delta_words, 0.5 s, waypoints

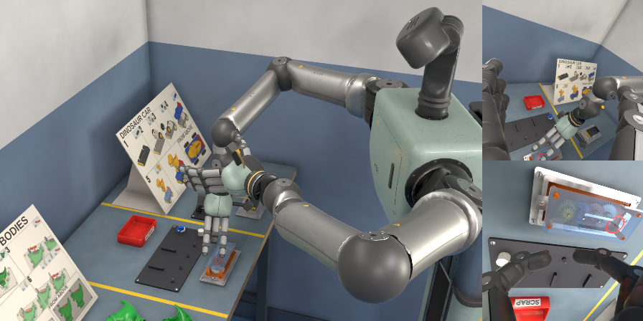R -60 1052 1368, -12 98 -15, 4 -15 -99, 22, tips 0 -21 128, 23 102 130, 0 19 130, -23 101 130. L -50 674 1167, -61 7 79, 73 -33 60, 126, tips 0 76 145, 23 -74 147, 0 -74 147, -23 -74 147. Camera 1118, 1 50 86, 100 -2 0

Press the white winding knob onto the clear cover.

R left 11 down 1 away 23 tipnear 10 cw 33 tipright 3 open 2t500500500i500501500m500501501r500502499 L up 1 tipaway 0
